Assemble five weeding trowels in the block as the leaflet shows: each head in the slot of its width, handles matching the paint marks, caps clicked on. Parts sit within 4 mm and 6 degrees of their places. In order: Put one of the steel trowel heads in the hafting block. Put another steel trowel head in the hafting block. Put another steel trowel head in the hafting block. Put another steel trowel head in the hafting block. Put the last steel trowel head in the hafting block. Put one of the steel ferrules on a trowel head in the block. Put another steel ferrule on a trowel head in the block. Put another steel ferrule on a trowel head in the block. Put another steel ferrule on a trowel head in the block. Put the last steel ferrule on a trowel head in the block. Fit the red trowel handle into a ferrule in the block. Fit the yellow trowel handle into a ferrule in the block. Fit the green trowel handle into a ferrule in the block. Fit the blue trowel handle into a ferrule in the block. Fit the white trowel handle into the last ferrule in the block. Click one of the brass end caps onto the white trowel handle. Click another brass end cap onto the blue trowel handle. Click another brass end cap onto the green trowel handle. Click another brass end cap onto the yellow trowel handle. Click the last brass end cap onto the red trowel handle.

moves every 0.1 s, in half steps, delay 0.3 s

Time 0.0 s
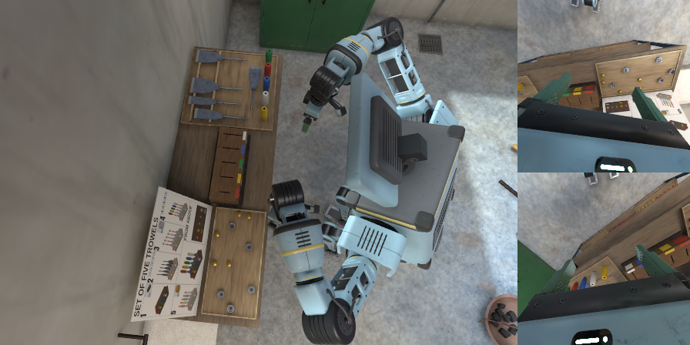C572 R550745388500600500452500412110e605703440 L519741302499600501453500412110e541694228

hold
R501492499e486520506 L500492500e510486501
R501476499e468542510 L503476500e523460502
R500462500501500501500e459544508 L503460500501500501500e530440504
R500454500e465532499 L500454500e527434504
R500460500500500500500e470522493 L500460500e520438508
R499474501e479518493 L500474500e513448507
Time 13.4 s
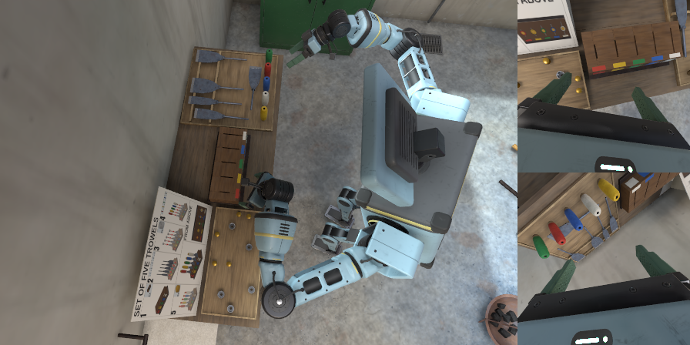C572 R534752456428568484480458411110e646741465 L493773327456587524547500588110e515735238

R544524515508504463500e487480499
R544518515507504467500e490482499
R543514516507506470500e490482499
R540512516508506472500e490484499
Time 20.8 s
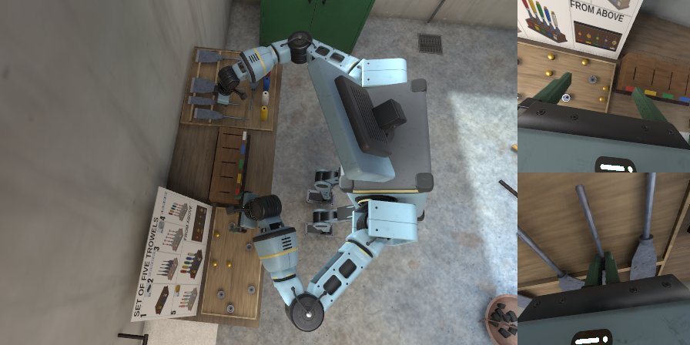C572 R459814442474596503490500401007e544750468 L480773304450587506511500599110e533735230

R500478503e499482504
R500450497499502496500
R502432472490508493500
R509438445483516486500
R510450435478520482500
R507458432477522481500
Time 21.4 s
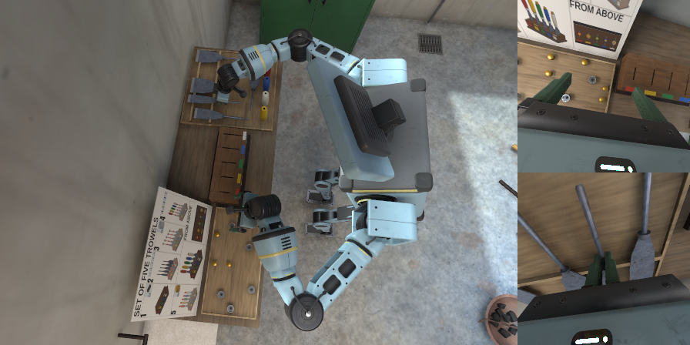C572 R459810442475597502489499401007e544747468 L480773305450587506511500599110e533735230

R509462431477522481500
R510460429476522482500
R512462430476522482500e480488475
R509462431476520482500
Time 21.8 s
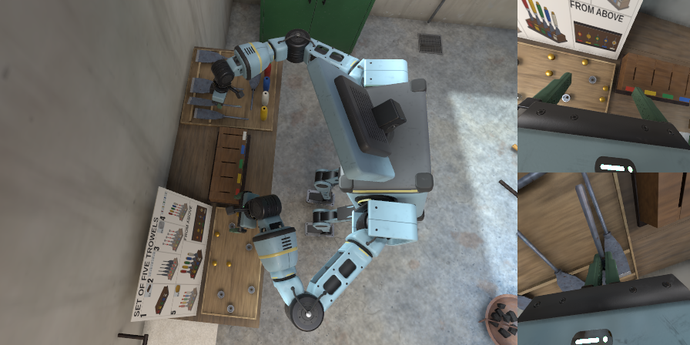C572 R461798429487599490474487404007e539744463 L480773304450587506511500599110e533735230

R509460431477520481500
R509460431477522481500
R507460429476522482500
R509460431476522482500
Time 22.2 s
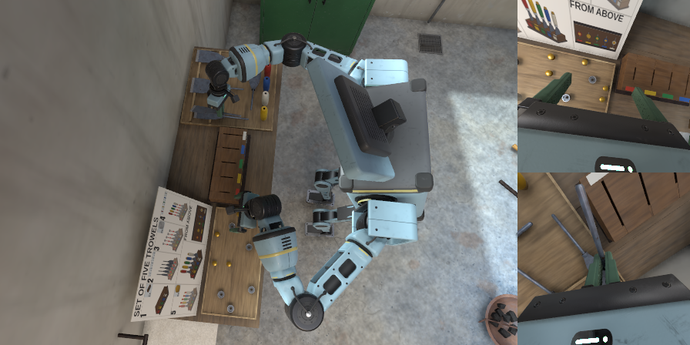C572 R463790413498596473456475414007e535742457 L480773304450587506511500599110e533735230

R509460431477522481500
R506458431477522481500
R506460431476522482500e491498483
R506458431476522482500
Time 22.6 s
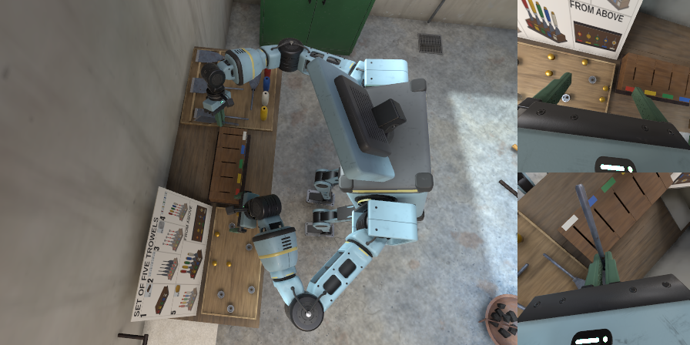C572 R465780396507588453436468430007e531743450 L480773304450587506511500599110e533735230

R507458432476520482500
R506458431476522482500
R506458431477522481500
R504458432477522481500
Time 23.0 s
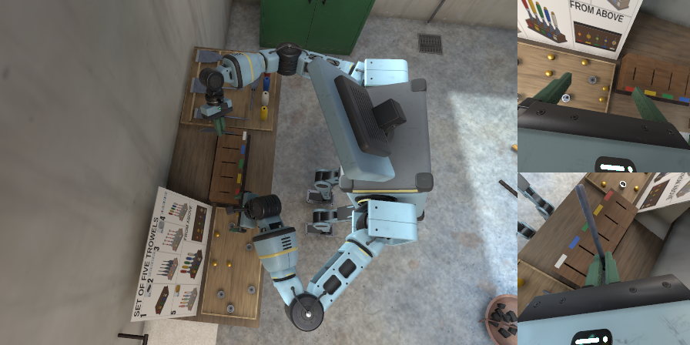C572 R466771380510577437421467448007e530743446 L480773304450587506511500599110e533735230

R504460432476522482500
R504460429476522482500e498510490
R504468429476522479500e497512489
R506474428477522481500e498518487
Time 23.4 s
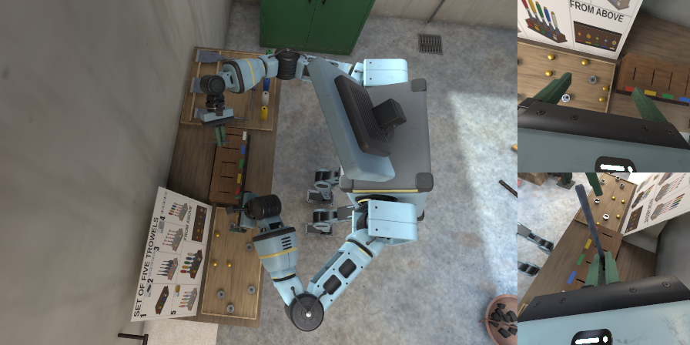C572 R467763367509565424411472465007e529745444 L480773304450587506511500599110e533735230

R504480426476522482500e498526484
R502482426476522482500e500526483
R502494429477522481500e501530482
R502502438477520483500e503532483
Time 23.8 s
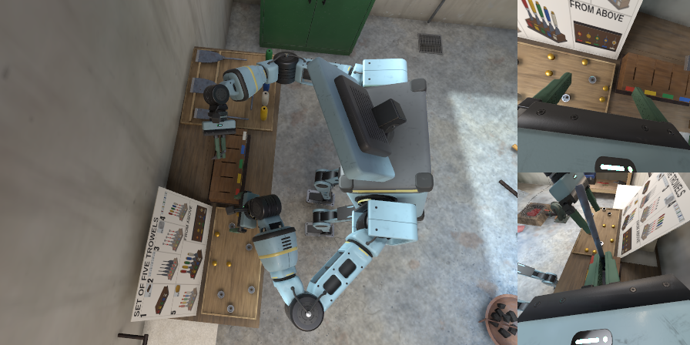C572 R469756351504549413403481485007e528748441 L480773304450587506511500599110e533735230

R499512458481516488500
R498518476487512490500
R498514487493506493500
R500510494497502497500
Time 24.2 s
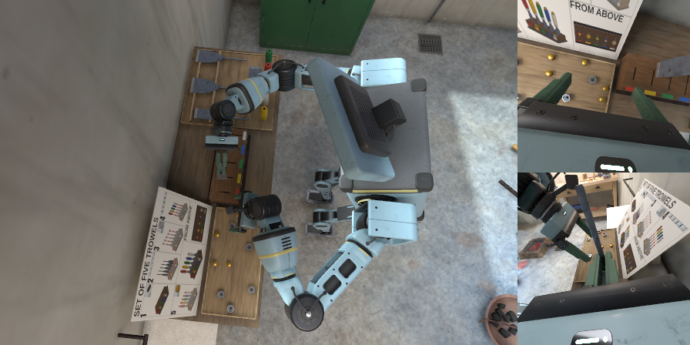C572 R469755335494531405400495505007e529756436 L480773304450587506511500599110e533735230

R500504497499502499500
hold
hold
hold
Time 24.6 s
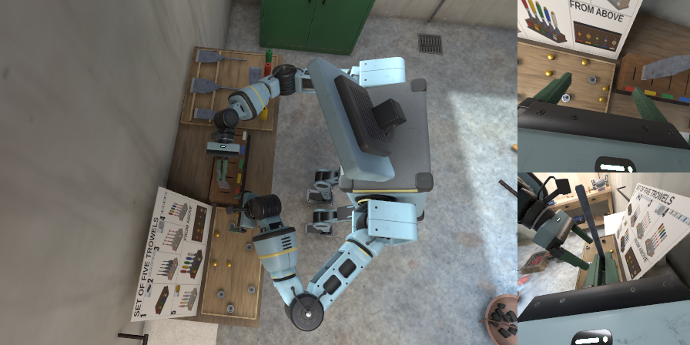C572 R468757332491526404400500510007e529759436 L480773304450587506511500599110e533735230

hold
R499510496500502500500
R497520492
R497522489500504500500
R496518490
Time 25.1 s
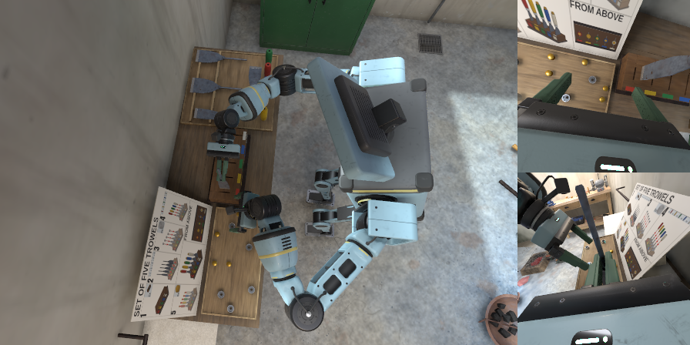C572 R468757332490526404401500510007e529759436 L480773304450587506511500599110e533735230

R498512493500502500500
hold
hold
R500500500
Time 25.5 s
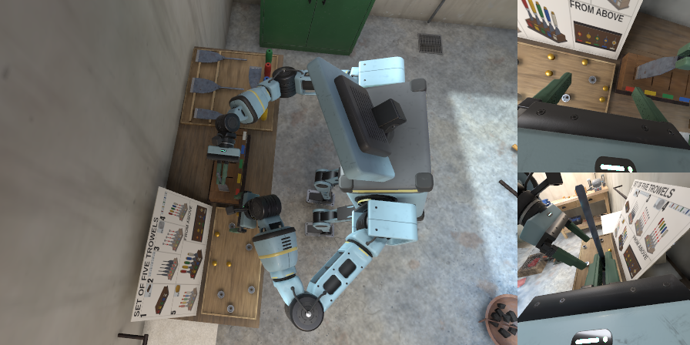C572 R468762330488526404401500513007e530761434 L480773304450587506511500599110e533735230

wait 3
R500504500
R501508501
R501512501
R500510500
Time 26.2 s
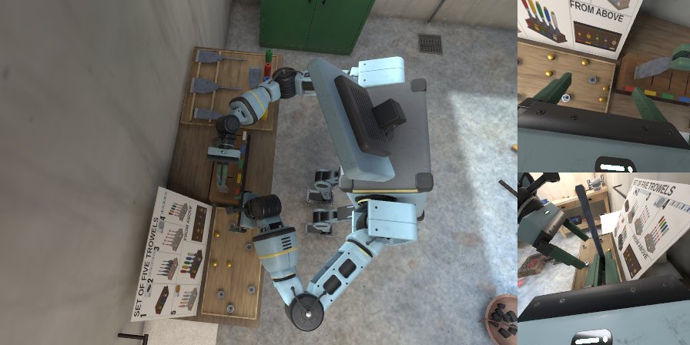C572 R468763329488526404401500513007e530761434 L480773304450587506511500599110e533735230

hold
R500500500
hold
hold
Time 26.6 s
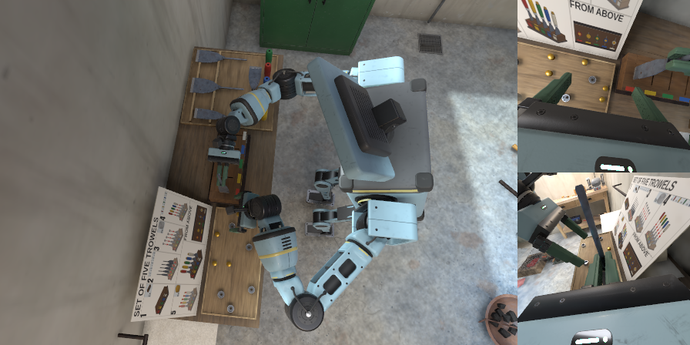C572 R468765329488527404401500513007e530763434 L480773304450587506511500599110e533735230

R500524500
R500546500
R501548499
R500534500
R500530500
R500522500
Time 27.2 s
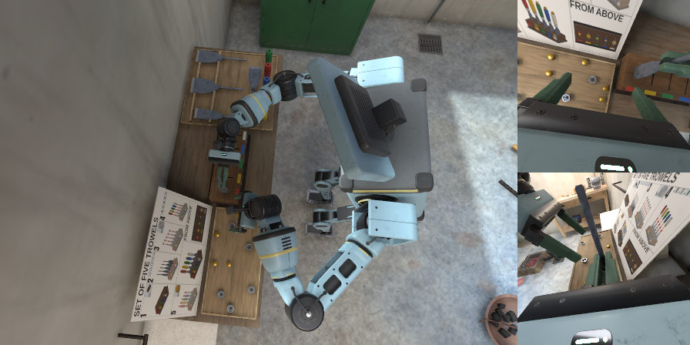C572 R468772330488527404401500513007e532767433 L480773304450587506511500599110e533735230

R501512499
hold
hold
R500500500
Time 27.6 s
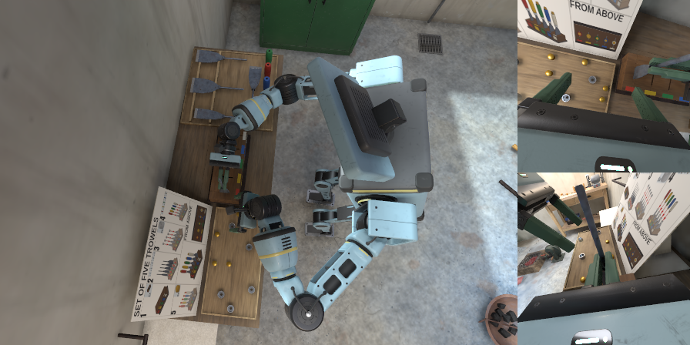C572 R468777330488527404401500513007e533770432 L480773304450587506511500599110e533735230

R500500500500500500525
hold
hold
hold
hold
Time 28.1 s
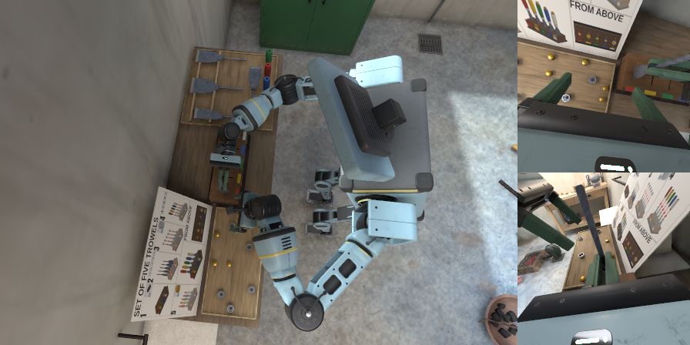C572 R468778329488527404401500513011e533770432 L480773304450587506511500599110e533735230

hold
R502490527
R505482555501498501500
R507488571509492508500e508482552
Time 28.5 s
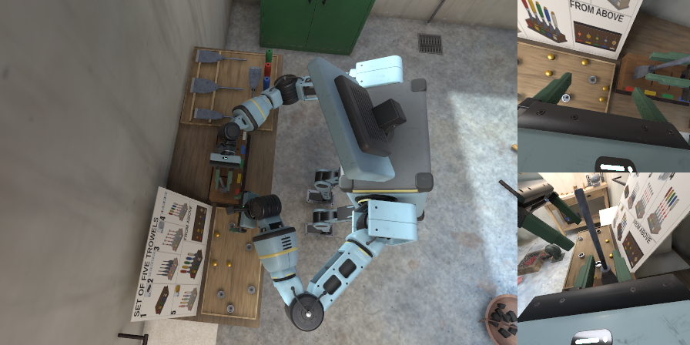C572 R468778329488527404401500513032e533770432 L480773304450587506511500599110e533735230

R508500569517484514500e504474542
R505510561520480517500e498474526
R504514551522478518500
R502518549524478518500
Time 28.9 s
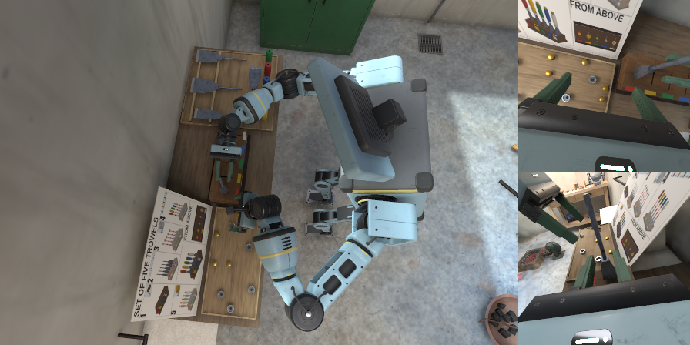C572 R469775339489529405401497510032e534768440 L480773305450587506511500599110e533735230

R502518549524478518500
R502518552524476518500
R501516551524478518500
R501516551524478521500
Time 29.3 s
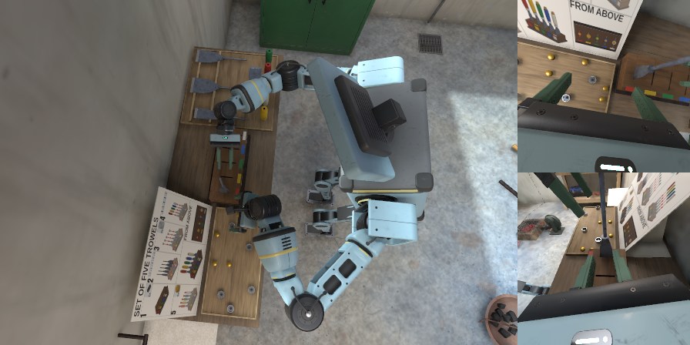C572 R470778352499544410402483493032e534762444 L480773304450587506511500599110e533735230

R501516551523478519500
R501518554524478518500
R500516552524478518500
R501516551524478518500
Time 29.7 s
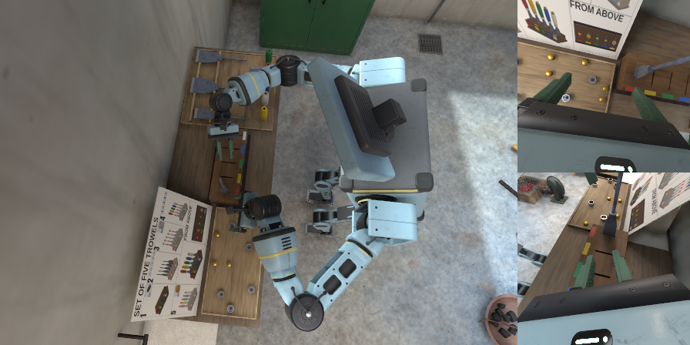C572 R470782363506560420408472473032e533757446 L480773304450587506511500599110e533735230

R500516552524478518500e500474514
R500516552523478519500e502474516
R500514552523478519500
R498514554524478518500
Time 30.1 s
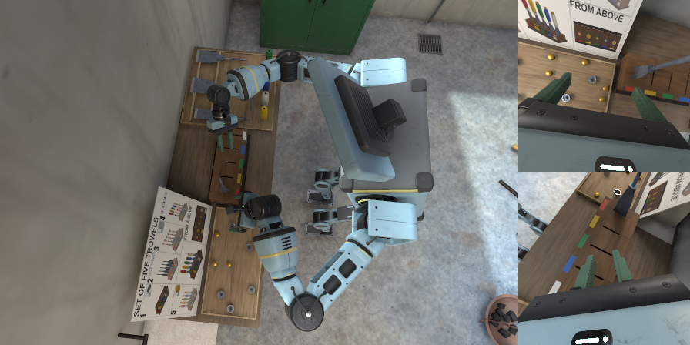C572 R470785374509574434418467453032e532753448 L480773304450587506511500599110e533735230

R497516552524478518500
R497516552523478519500
R498514554523478519500
R498512554526478519500
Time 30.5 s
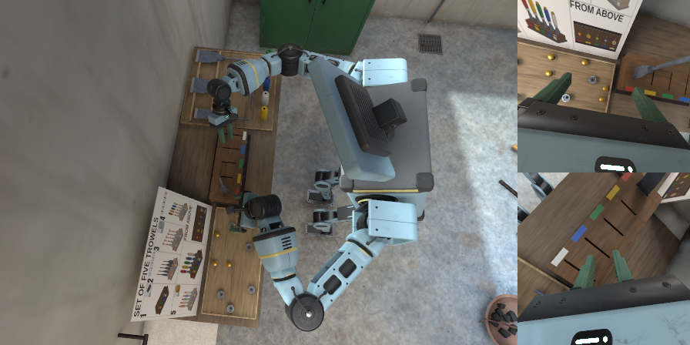C572 R470789386507586450433467434032e533748452 L480773304450587506511500599110e533734230

R497512552526478519500
R497514552523478519500
R495514554522478518500
R495512554524480518500e515486525
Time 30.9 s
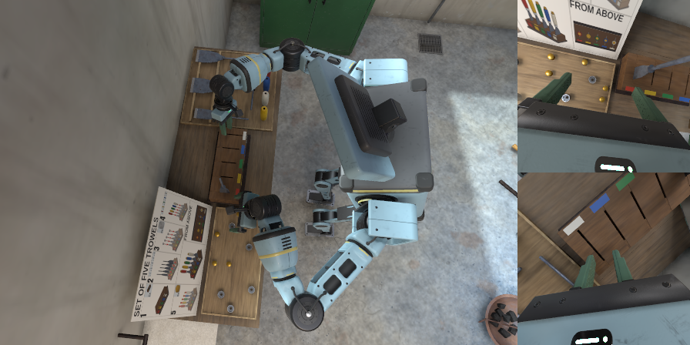C572 R470792398500594467450472418032e535746456 L480773305450587506511500599110e533735230

R495510554524480518500e516484527
R497510552523478519500
R495512551523478519500
R495524548522480518500
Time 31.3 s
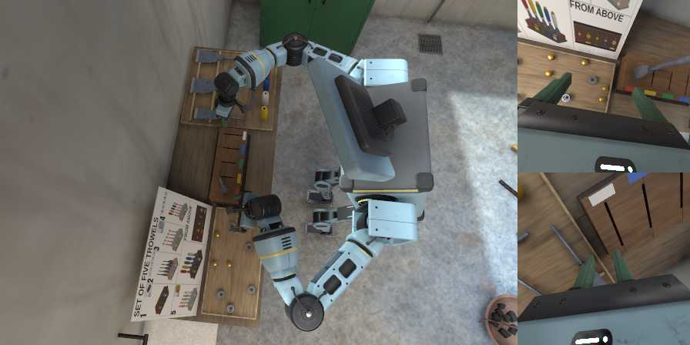C572 R469795410491598484468482407032e538744461 L480773305450587506511500599110e533735230

R496536541519482515500
R498542523511490508500
R499542510
R500532500
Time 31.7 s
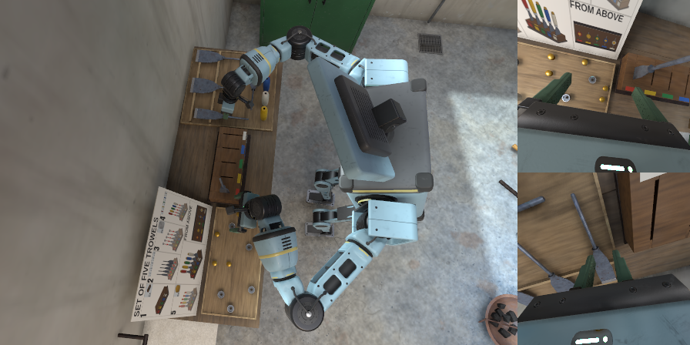C572 R468798421478598499485495401032e542743467 L480773304450587506511500599110e533735230

R500518500
R500508500
hold
hold
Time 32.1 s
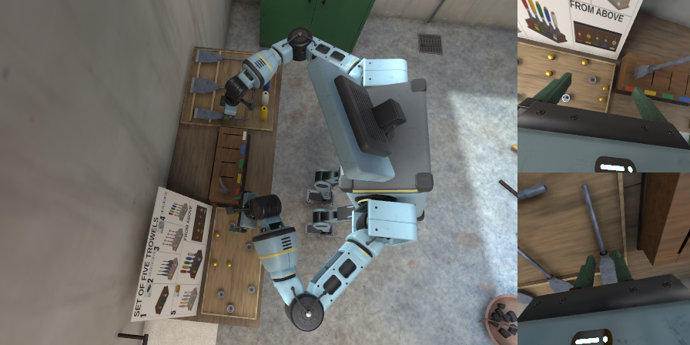C572 R467807424474597502490500400032e544747468 L480773304450587506511500599110e533735230

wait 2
R499516501
R497532503
R499534501e499508496
R499526501
